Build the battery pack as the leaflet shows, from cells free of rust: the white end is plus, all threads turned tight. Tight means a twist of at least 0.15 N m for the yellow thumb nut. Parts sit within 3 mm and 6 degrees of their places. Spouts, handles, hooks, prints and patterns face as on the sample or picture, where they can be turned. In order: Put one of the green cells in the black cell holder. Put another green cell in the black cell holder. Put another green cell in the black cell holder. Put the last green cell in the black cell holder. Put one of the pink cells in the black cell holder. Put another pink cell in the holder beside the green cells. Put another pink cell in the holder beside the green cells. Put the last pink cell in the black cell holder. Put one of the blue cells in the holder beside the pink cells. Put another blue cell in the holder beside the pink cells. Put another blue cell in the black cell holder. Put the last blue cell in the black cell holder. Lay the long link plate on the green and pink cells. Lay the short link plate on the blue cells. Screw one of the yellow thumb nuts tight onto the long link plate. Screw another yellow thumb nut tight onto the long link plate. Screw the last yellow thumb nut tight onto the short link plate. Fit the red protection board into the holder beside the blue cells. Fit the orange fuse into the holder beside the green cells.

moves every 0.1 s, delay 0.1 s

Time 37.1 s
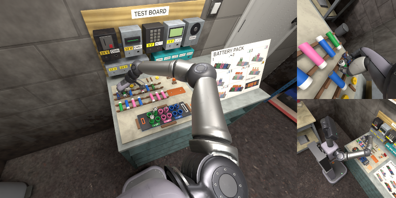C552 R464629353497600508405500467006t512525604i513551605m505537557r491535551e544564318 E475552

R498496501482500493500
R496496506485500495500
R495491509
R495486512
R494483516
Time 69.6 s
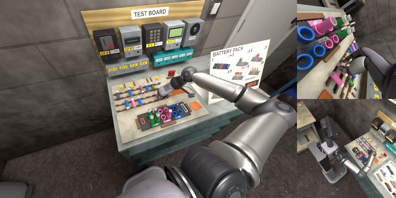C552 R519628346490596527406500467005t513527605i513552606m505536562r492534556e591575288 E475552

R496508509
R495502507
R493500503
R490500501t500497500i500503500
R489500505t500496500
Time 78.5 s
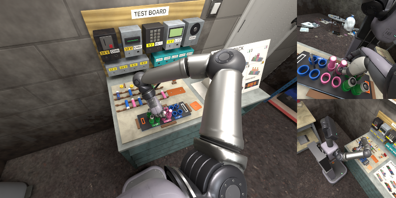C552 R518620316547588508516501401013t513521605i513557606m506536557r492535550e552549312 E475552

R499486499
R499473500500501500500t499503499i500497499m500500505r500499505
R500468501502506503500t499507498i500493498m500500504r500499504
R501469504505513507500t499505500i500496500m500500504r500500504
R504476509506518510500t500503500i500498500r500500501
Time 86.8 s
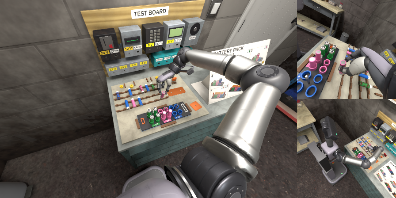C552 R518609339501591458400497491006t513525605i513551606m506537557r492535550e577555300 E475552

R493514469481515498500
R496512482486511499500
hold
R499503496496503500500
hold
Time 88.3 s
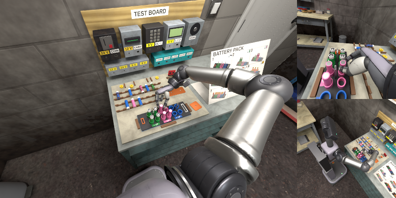C552 R515619326493576435401499511006t513525605i513551606m506537557r492535550e581560298 E475552

hold
R500500499
hold
Rt500505499i501494499
Rt500502500i500498500
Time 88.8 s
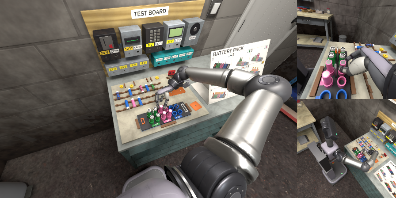C552 R515620326493576435401499511006t513525605i513551606m506537557r492535550e581560298 E475552

R499500499t500499500i500501500
Rt500498500i500502500
Rt501497499i500503499
Rt500496500i499504500
Rt500498500i499505499m500500501r500500501
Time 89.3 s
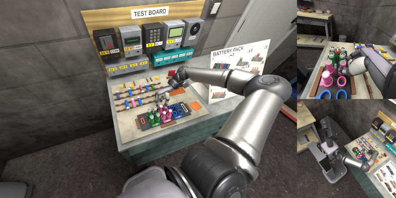C552 R515620326493576436401499511011t513522604i513553606m506537557r492535550e581560298 E475552

Rt500501500i500503499m500500502r500499503
R499499500r500499504
Rt500502500i501500500m499500502
R499496500i500499500r500500502
R499485499m500500502
R498474499501499500500t500504500i500497500m500499503r500500501e505497494
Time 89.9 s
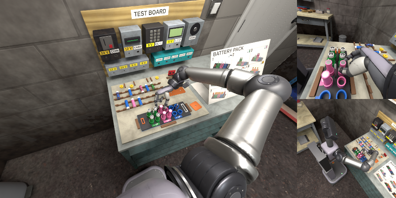C552 R515620327493576435401499511012t513522605i513556605m505537560r492534555e581560298 E475552

R489475500507496501500t500504499
R479483501513493502500t500505499i500495499m500500499r500500498
R471493503519491502500t500501500i500499500m500500501r500499500
R467499503521490502500t500503499i500497499m500500499r500500499
R465503503522490502500t500500501i500500501m500500501r500500501
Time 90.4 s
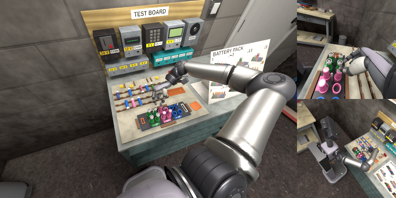C552 R511613327495582443400497505005t513527604i513552605m505536561r492534554e580557298 E475552

R465505503523489503500t500502500i500497500
R465506503523489503500t500499501i500500501
R465507503523489503500
R466508503523489503500i500501500
R466509503523489503500
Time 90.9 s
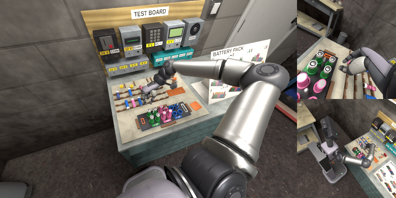C552 R498616330499595470401495489004t513527605i513552606m505536562r492534555e573553302 E475552

R467510503523489503500
R468511502523489503500
R473510501523489503500
R479510500522490503500
R487506499516493502500
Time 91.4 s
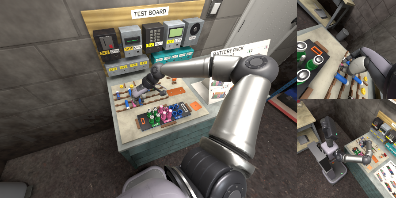C552 R485620332497600502404498472005t513527605i513552605m505537562r492534555e566549305 E475552

R493503499
hold
hold
hold
hold
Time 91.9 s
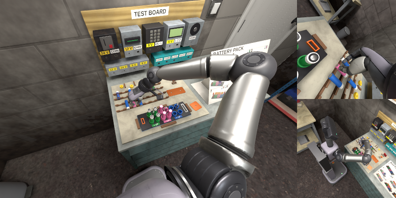C552 R482622333495599513405500467005t513527605i513552605m505537562r492534555e565548305 E475552

R500516499
R500530500
R498531504
R497520508
R496508509
R496502507501500500500
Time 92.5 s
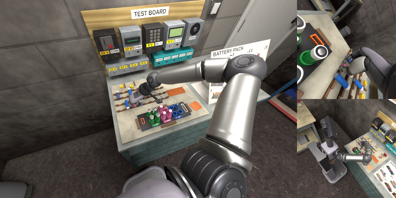C552 R482629334495599513405500468005t513527605i513552605m505537562r492534555e563551308 E475552

R493500503
R490500500t500496500i500504500
R489500505
R490500511
R493503512
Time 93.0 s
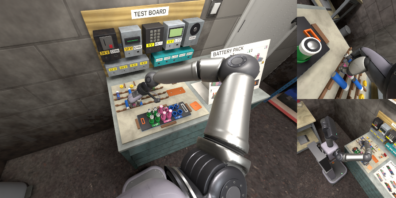C552 R480630336495599513405500468009t513524605i513554605m505537562r492534555e560551310 E475552

R495506509i499501500
hold
hold
hold
Rt499505500i500496500
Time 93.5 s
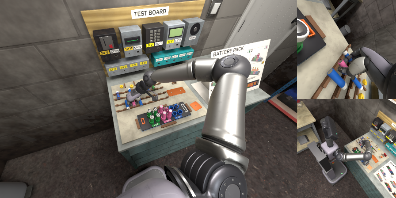C552 R478632339495599513405500468011t513523605i513556605m505537562r492534555e558553311 E475552

Rt500506500i501495500
R500500499t500506500i501495500
Rt500502499i500498500
Rt500506498i500495498m500500499r500500499
Rt501507498m500500498r500500498
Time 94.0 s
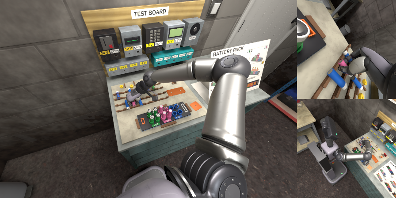C552 R478632339495599514405500468006t512526605i513553606m505536562r492534555e558553311 E475552

R499499499499500500500i501494498m500500497r500500497
R499494500492500497500
R499489499485500495500m500500497r500500498
R502489491480500493500r500501498
R506492482479499493500
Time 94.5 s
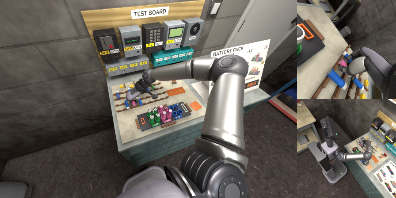C552 R478630339498600505405500468006t513526605i513552605m505537558r492534552e556554312 E475552

R506494484479499493500
R503496492480499493500
R499496501482500493500
R496496506486500495500
R495490510493500497500
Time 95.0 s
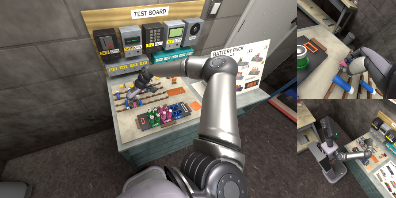C552 R480629335508597478406500467006t513526605i513552605m506537557r492535551e552555314 E475552

R494485513500500500500
R493482516506500502500
R492483520509500503500
R491487523510500503500
R491488523509500503500
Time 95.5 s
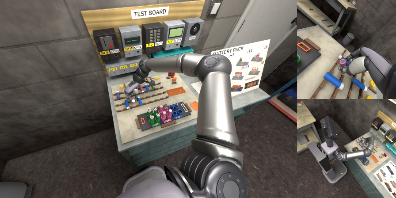C552 R477623342507598481406500467006t513526605i513552605m506537557r492535551e547555315 E475552

R494476515507500502500
R497463505
R500464498
R501475496
hold
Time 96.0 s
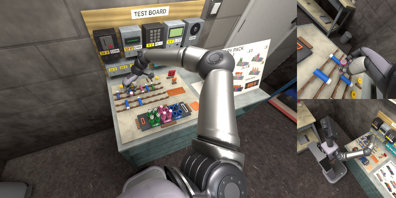C552 R476613345505599487406500467006t513526605i513552605m506537557r492535551e547550314 E475552

hold
hold
Rt499507498m500500499
hold
hold
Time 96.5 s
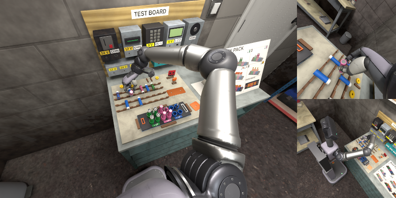C552 R476612345505599487406500467005t512527605i513552605m506537557r492535551e548550313 E475552

R510498495495504500500
R522496492491508499500
R539495487487512499500e538504490
R550494483485513498500e547506485
R558494481485513498500
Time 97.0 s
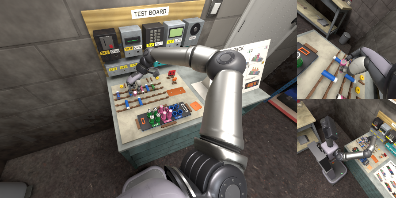C552 R483611343504597478403498475005t512527605i513552605m506537556r492535551e553550312 E475552

R561495479484513498500
R561496479484513498500
R561498479484514498500
R561501479484513498500
R560505479484513498500t502506499
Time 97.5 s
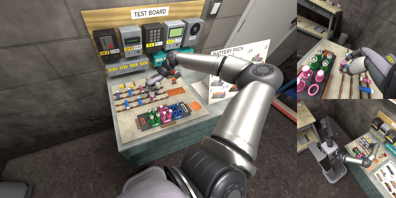C552 R507610335500591458400497493005t512527605i513552605m506537556r492535551e573554303 E475552

R549511482484513498500
R536515487485512498500
R521513492489509498500
hold
hold
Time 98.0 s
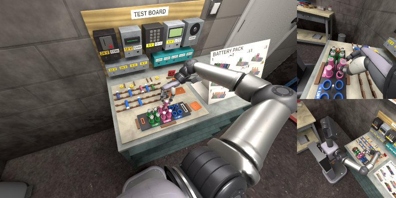C552 R522613329494581442400499510006t513526605i513552605m506537556r492535551e587565293 E475552

hold
hold
R500503501497500500500
R500507502495500499500
R500515502495500499500
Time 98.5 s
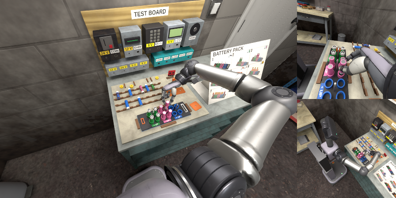C552 R523614329493580440401500511006t513526605i513552605m506537556r492535551e587566293 E475552

R499521501
R499518500
hold
hold
R499501499
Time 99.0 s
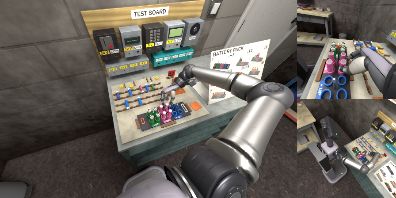C552 R523620329494577437401501511006t513526605i513552605m506537556r492535551e585565296 E475552

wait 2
Rt500503499i500497499
Rt499500500i500499500
Rt500498500i500502500
Rt500497500i500503500
R499500500t501497500i500503500
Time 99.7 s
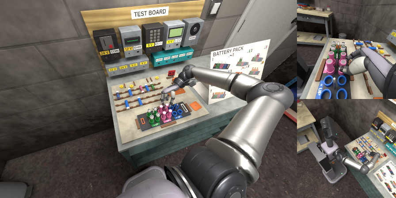C552 R523621329494577437401501511007t512525605i513553605m506537556r492535551e585565296 E475552

hold
Ri500501500m500500502r500499502
Rm500500504r500499504
R500499499t500500499m500500504
Rm500499503
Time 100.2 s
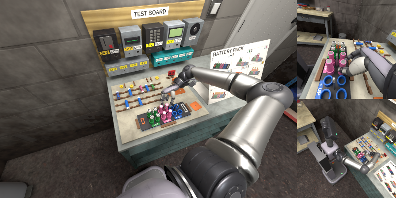C552 R523621329494578437401501511012t513522605i513556605m506537558r492534553e584565296 E475552

R500491499m500500502r500500501
R499478499r500500501
R490473505503497501500t500501500i500499500
R474479515509493501500t500504499i500495499m500500499r500500499
R458490525515488502500t500502500i500497500m500500501r500500501
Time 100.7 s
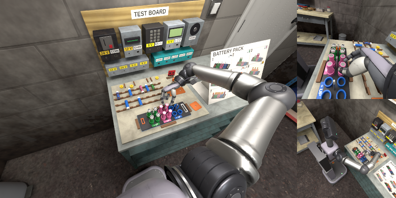C552 R522615330494578438400500510011t513523604i513556605m506536562r492534555e583562297 E475552

R447500532518485502500i500498500m500500501r500500501
R442506534520484503500t500503499i501497499m500500499r500500499
R441509535520484504500t500499500i500499500m499500500r500501500
R441511534521484504500t500503499i500496499m500500499r500500499
R441512534521484504500t500502500m500500498r500500498
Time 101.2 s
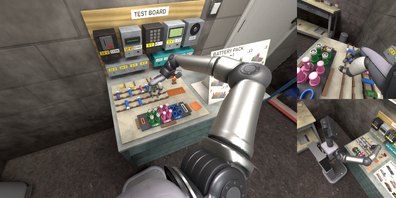C552 R506615341502589455400498492005t513526603i513552605m505536561r492534555e568556307 E475552

R446513530521484503500t500500501i500501501m500500501r500500501
R455513524521484503500t500500501i500501500r500500501
R469511516518486503500t500502500i500497500m500500499r500500499
R482506509t499500500i500501500m500501501r500500501
R492503503r500500501
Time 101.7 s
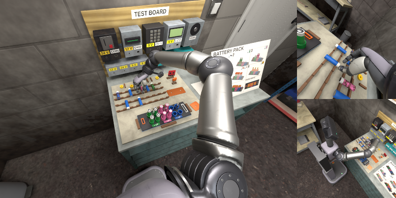C552 R487621354505598481404499471004t513527604i513550605m505536561r492534555e549557315 E475552

hold
hold
hold
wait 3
R501498499
hold
